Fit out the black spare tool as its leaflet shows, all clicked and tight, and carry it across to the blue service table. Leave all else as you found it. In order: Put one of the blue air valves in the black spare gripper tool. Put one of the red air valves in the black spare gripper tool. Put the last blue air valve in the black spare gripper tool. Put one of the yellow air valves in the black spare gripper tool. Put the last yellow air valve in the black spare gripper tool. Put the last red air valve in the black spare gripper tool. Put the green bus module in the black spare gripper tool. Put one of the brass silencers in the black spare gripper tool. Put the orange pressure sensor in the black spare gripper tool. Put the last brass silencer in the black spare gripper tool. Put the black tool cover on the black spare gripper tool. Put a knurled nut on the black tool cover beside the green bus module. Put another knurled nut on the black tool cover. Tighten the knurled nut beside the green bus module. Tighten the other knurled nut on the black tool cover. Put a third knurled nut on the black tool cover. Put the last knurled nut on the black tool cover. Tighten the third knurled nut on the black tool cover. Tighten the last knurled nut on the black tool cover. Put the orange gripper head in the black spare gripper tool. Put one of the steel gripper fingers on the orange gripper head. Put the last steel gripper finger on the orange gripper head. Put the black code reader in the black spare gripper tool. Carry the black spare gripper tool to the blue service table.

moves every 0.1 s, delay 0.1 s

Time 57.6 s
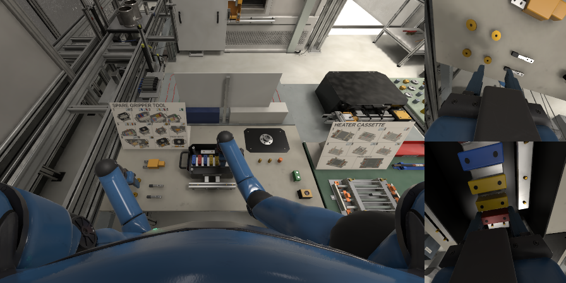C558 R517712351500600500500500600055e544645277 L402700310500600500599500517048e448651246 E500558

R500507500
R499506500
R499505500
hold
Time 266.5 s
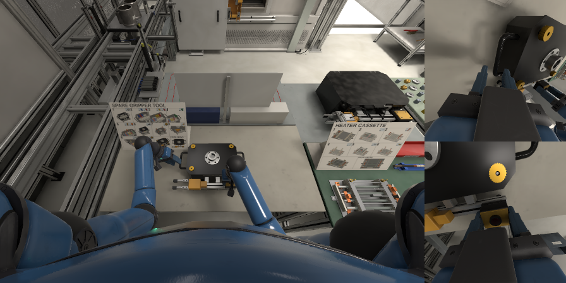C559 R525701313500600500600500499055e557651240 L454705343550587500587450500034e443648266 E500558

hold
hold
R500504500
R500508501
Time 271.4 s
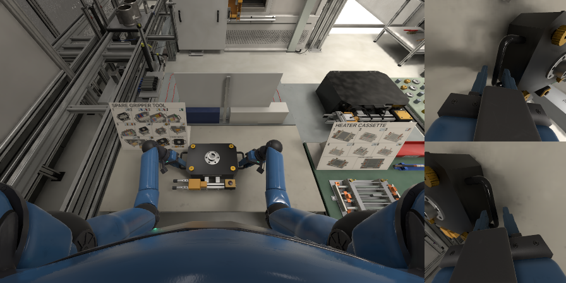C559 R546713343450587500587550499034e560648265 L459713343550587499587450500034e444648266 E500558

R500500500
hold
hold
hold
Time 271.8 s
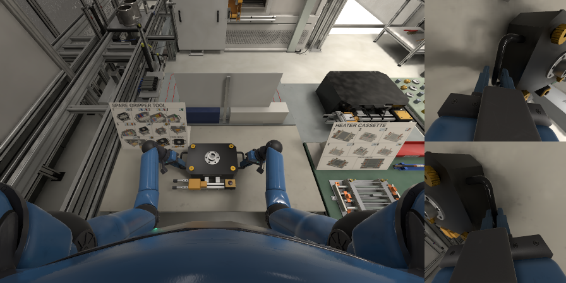C559 R545713343450587501587550499012e560648265 L459713343550587500587450499020e444648266 E500558

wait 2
R500500499500499500500
hold
L499500500500501500500
hold
R500498499 L499499500
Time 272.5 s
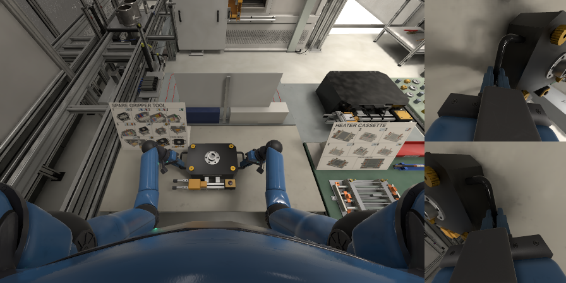C559 R545713343450587501587550499012e559648265 L459713343550587500587450500012e444648266 E500558

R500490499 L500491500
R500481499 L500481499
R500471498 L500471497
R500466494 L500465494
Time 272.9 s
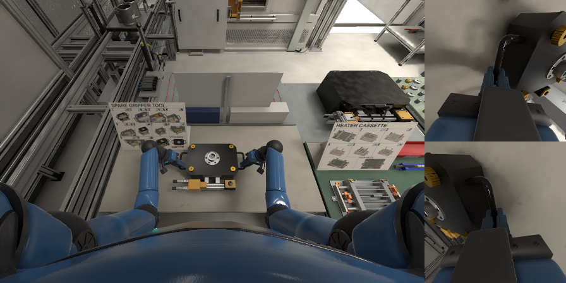C559 R545710341451587500587549499012e559649261 L459710341549587499587451500012e444649262 E500558

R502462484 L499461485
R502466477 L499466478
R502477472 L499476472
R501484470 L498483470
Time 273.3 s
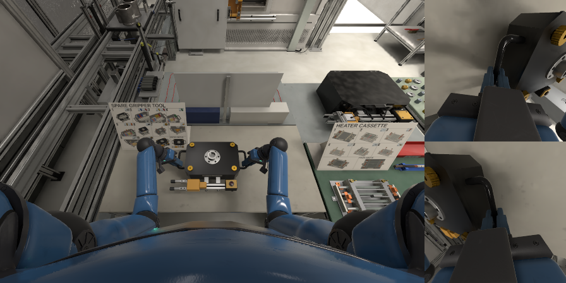C559 R545700335451587501587549499012e558650254 L459700336549587500587451500012e445650255 E500558

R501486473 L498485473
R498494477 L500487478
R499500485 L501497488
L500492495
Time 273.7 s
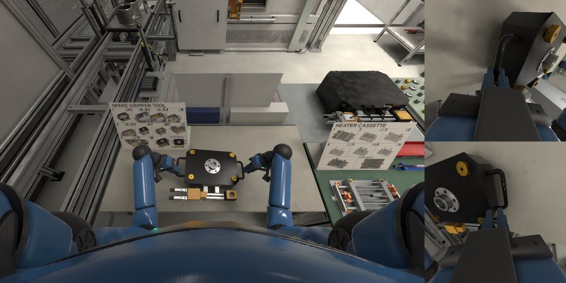C559 R546697326451587501587549500005e557651248 L459697327549587500587451502012e447651248 E500558

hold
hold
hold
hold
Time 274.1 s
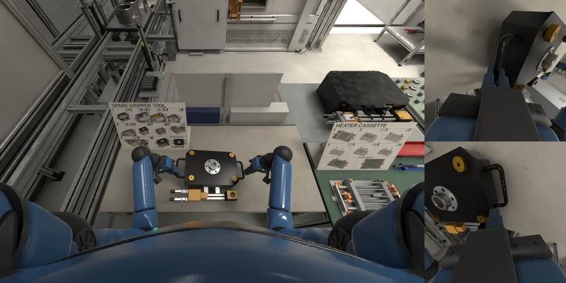C559 R545697325450587500587550500000e556651246 L458697325550587500587450502012e447651247 E500558

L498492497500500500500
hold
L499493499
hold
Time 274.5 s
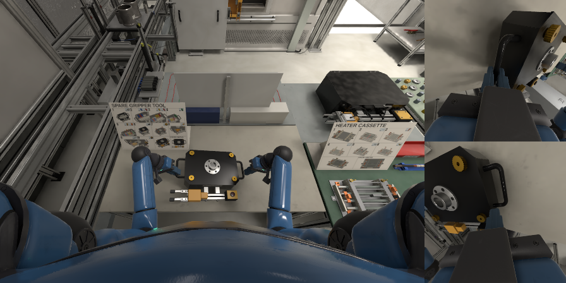C559 R545697325450587500587550500000e556651247 L458697325549587500587451504012e447651247 E500558

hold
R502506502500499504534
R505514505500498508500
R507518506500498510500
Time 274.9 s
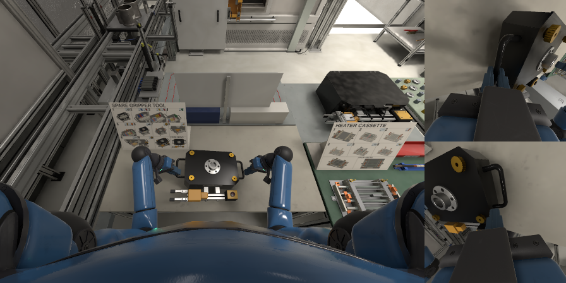C559 R546699326447584499584553500000e557651248 L459697325549587500587451504012e447651247 E500558

R506518506500498510500
R505517506500498510500
R505514505500498508500
R503508502501499504500
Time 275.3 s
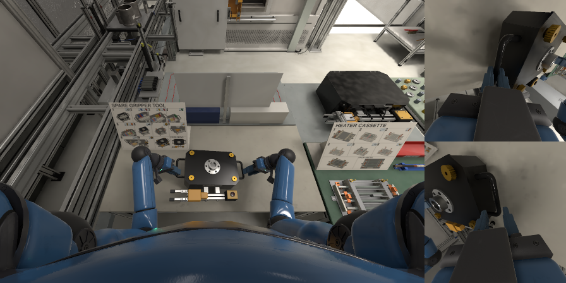C559 R548707329434575497575566503034e559650255 L458697325549587500587451504012e447651247 E500558

hold
R500499498500500500500
hold
R499500499
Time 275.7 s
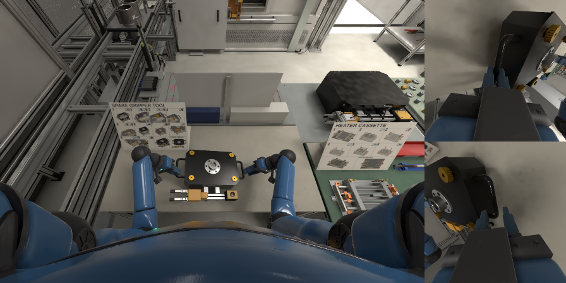C559 R549709330432574497574568504034e561650257 L459697325549587500587451504012e447651247 E500558

R493507498
R487514497
R485516497
R487514498
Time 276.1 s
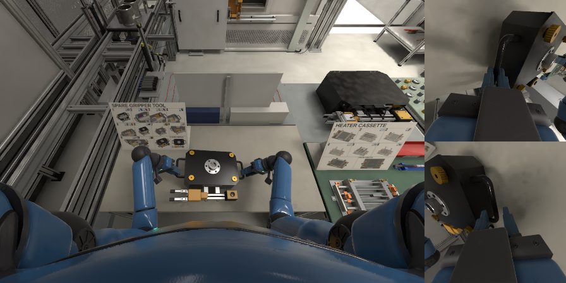C559 R544714329433574497574568504034e560650257 L458697325549587500587451504012e447651247 E500558

R493508498
R498501499
hold
R500499499500500500466
hold
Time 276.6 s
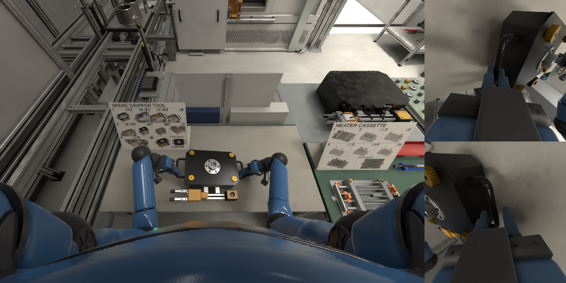C559 R542716329433574497574567504034e560650257 L459697325549587500587451504012e447651247 E500558

hold
hold
hold
hold
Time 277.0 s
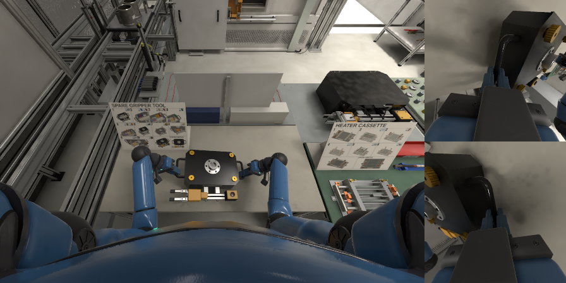C559 R542716329433574497574567503012e560650257 L458697325549587500587451504012e447651247 E500558

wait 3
R501496498501500500500
R501493497501500498500
R503487496501501497500 L498493498501501500500
R504480495501501496500 L499492497501501500500
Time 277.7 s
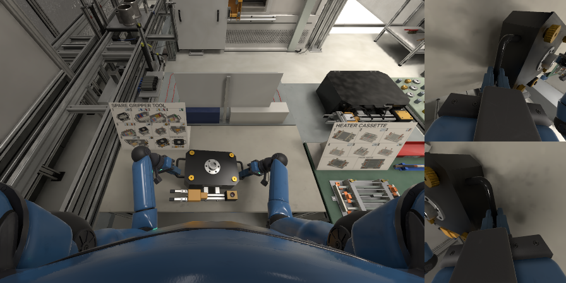C559 R542716328434575498575566503012e559650255 L458697325549587499587451503012e447651247 E500558

R505473494500501494500 L499491496501501499500
R505470493500501494500 L499491496501501499500
R506464493500501494500 L499492497501501499500
R505464494500501494500 L499493498501501499500
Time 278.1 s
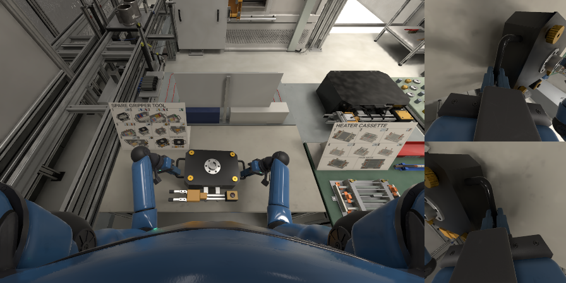C559 R544709326441581499581559502012e557651249 L458697325550587500587450500012e447651247 E500558

R504470494500501495500 L499493498501501500500
R503476495500501496500
R502481496499501497500 L499493498
R501486496 L498493498500501499500
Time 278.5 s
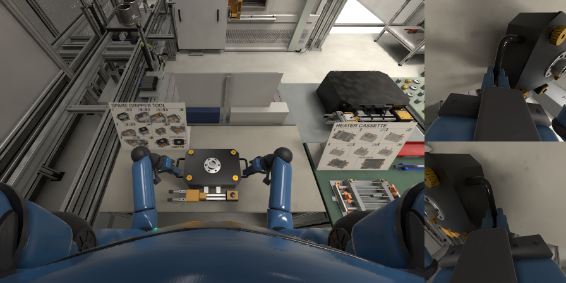C559 R545698325449586501586551500012e556651246 L458697325550587500587450499012e447651246 E500558

R501490496
R501491497500500500500
hold
hold
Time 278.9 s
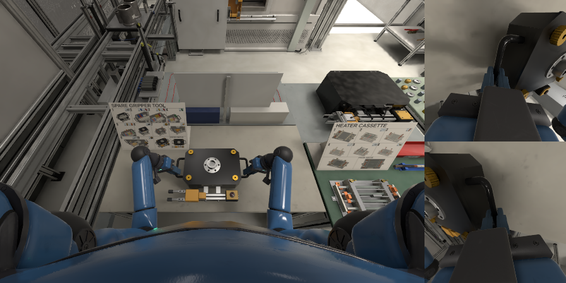C559 R545697324450587501587550500012e556651245 L458697325550586499586450498012e447651247 E500558

R502493497
hold
L499492496
L499491494
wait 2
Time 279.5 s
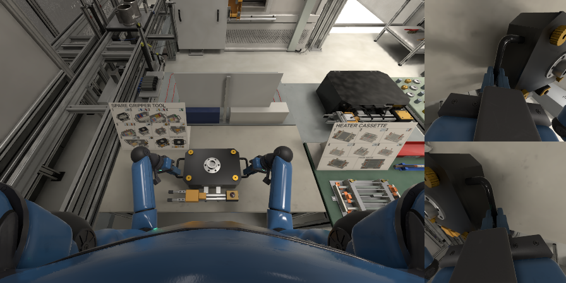C559 R545697324450587500587550500012e556651245 L458697324550587500587450498012e447651246 E500558

hold
L499492497 E499499
E485491
E457475
E423455
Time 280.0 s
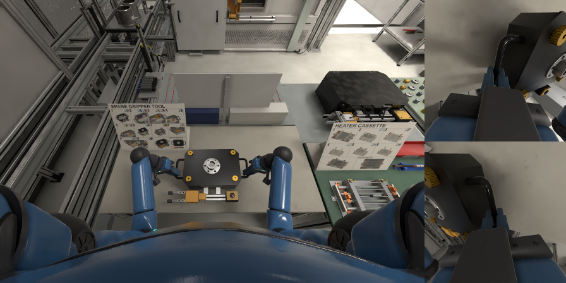C558 R542697325450587499587550503012e556651247 L455697323550587502587450501012e446651244 E498557

E394438
E377428
E375427
E390436
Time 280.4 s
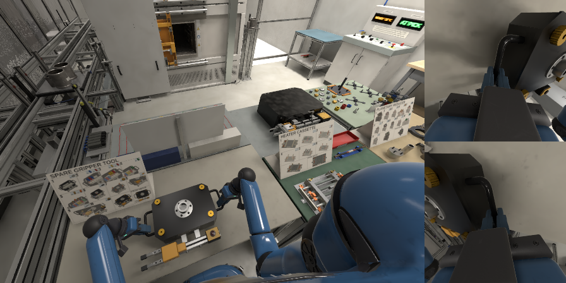C545 R504701330454587480579550535012e546656262 L425701296546587520580450533012e446656219 E476544

E419453
hold
hold
hold
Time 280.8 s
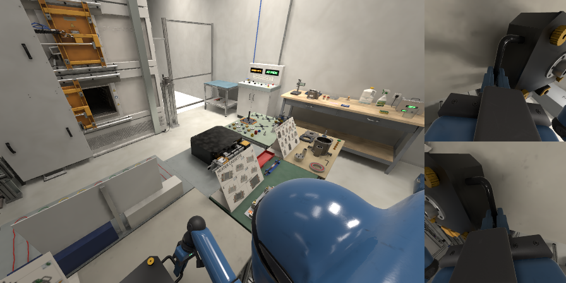C531 R464707321466587464559550563012e529661275 L405707258534587536561450562012e454661196 E453531

hold
hold
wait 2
B500500499
B499498495
